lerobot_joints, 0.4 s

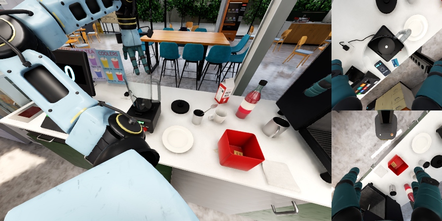R joints 148 0 -114 57 150 -106 -37, 412 12 464, 0 0 -100, 0 100 0, 112, tips 19 -66 131, 19 66 131, -19 66 131, -19 -66 131. L joints 44 135 -32 97 -56 105 -110, 232 551 372, 0 0 -100, -5 -100 0, 112, tips 18 95 113, 19 -92 115, -19 -89 117, -19 91 115. Torso joints 845. Camera 95 73 569, 37 61 -70, 85 -52 0
{"right_j1.pos": 147.6, "right_j2.pos": -0.2, "right_j3.pos": -114.1, "right_j4.pos": 56.9, "right_j5.pos": 149.5, "right_j6.pos": -106.0, "right_j7.pos": -37.1, "right_grip.pos": 100, "right_thumb_x.pos": 18.6, "right_thumb_y.pos": -65.8, "right_thumb_z.pos": 131.2, "right_index_x.pos": 18.6, "right_index_y.pos": 65.7, "right_index_z.pos": 131.2, "right_middle_x.pos": -18.6, "right_middle_y.pos": 65.7, "right_middle_z.pos": 131.2, "right_ring_x.pos": -18.6, "right_ring_y.pos": -65.7, "right_ring_z.pos": 131.2, "left_j1.pos": 44.0, "left_j2.pos": 134.9, "left_j3.pos": -31.9, "left_j4.pos": 97.1, "left_j5.pos": -56.2, "left_j6.pos": 104.7, "left_j7.pos": -110.1, "left_grip.pos": 100, "left_thumb_x.pos": 18.4, "left_thumb_y.pos": 94.6, "left_thumb_z.pos": 112.9, "left_index_x.pos": 18.6, "left_index_y.pos": -92.1, "left_index_z.pos": 114.6, "left_middle_x.pos": -18.6, "left_middle_y.pos": -89.2, "left_middle_z.pos": 116.7, "left_ring_x.pos": -18.6, "left_ring_y.pos": 91.2, "left_ring_z.pos": 115.4, "t1.pos": 845.0}

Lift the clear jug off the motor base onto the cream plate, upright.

{"right_j1.pos": 147.6, "right_j2.pos": -0.2, "right_j3.pos": -114.1, "right_j4.pos": 56.9, "right_j5.pos": 149.5, "right_j6.pos": -106.0, "right_j7.pos": -37.1, "right_grip.pos": 100, "right_thumb_x.pos": 18.6, "right_thumb_y.pos": -65.8, "right_thumb_z.pos": 131.2, "right_index_x.pos": 18.6, "right_index_y.pos": 65.7, "right_index_z.pos": 131.2, "right_middle_x.pos": -18.6, "right_middle_y.pos": 65.7, "right_middle_z.pos": 131.2, "right_ring_x.pos": -18.6, "right_ring_y.pos": -65.7, "right_ring_z.pos": 131.2, "left_j1.pos": 46.4, "left_j2.pos": 134.4, "left_j3.pos": -36.2, "left_j4.pos": 100.7, "left_j5.pos": -57.6, "left_j6.pos": 101.5, "left_j7.pos": -109.3, "left_grip.pos": 100, "left_thumb_x.pos": 18.4, "left_thumb_y.pos": 88.6, "left_thumb_z.pos": 116.9, "left_index_x.pos": 18.6, "left_index_y.pos": -85.2, "left_index_z.pos": 119.3, "left_middle_x.pos": -18.6, "left_middle_y.pos": -84.3, "left_middle_z.pos": 120.0, "left_ring_x.pos": -18.6, "left_ring_y.pos": 85.2, "left_ring_z.pos": 119.4, "t1.pos": 845.0}
